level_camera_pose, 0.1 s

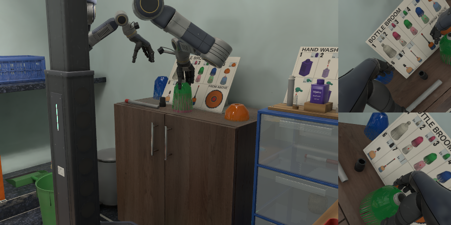R 64 214 1644, -2 100 0, 27 1 96, 81, tips 15 -2 125, 21 96 127, 3 93 126, -12 91 122, -28 94 107. L -134 98 1767, -1 100 0, -82 0 -57, 96, tips 15 9 124, 21 -103 125, 4 -103 126, -12 -103 122, -28 -100 104. Base. Camera 344, 0 21 98, 100 0 0
R516554661498600500527501596081t500500500i500500500m500500500r500500500l500500500 L467524692499600500418500443096t500500500i500500500m500500500r500500500l500500500 B500500500

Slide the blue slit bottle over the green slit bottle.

R516554661498600500527500596082i500497500m500504500r500504500l500503499 Ll500499499
